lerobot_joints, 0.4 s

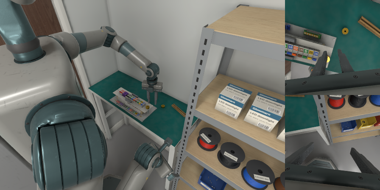R joints -18 9 -17 143 1 -95 20, 372 -161 133, 46 12 -88, 3 -99 -12, 128. L joints 75 43 -110 100 -107 63 -73, 552 263 99, 0 -1 -100, 69 -72 0, 36. Torso joints 901. Base. Camera 122 -442 883, 34 67 -66, 87 -49 -5
{"right_j1.pos": -17.8, "right_j2.pos": 8.9, "right_j3.pos": -16.8, "right_j4.pos": 143.1, "right_j5.pos": 0.5, "right_j6.pos": -95.0, "right_j7.pos": 19.7, "right_grip.pos": 100, "left_j1.pos": 75.2, "left_j2.pos": 43.5, "left_j3.pos": -109.9, "left_j4.pos": 100.2, "left_j5.pos": -107.5, "left_j6.pos": 62.8, "left_j7.pos": -73.4, "left_grip.pos": 28, "t1.pos": 900.9, "forward.pos": 0.0, "left.pos": 0.0, "turn_left.pos": 0.0}

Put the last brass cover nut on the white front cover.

{"right_j1.pos": -17.9, "right_j2.pos": 8.9, "right_j3.pos": -16.8, "right_j4.pos": 143.2, "right_j5.pos": 0.4, "right_j6.pos": -94.9, "right_j7.pos": 19.7, "right_grip.pos": 100, "left_j1.pos": 68.9, "left_j2.pos": 33.9, "left_j3.pos": -104.2, "left_j4.pos": 75.6, "left_j5.pos": -102.5, "left_j6.pos": 60.9, "left_j7.pos": -53.5, "left_grip.pos": 34, "t1.pos": 901.0, "forward.pos": 0.0, "left.pos": 0.0, "turn_left.pos": 0.0}
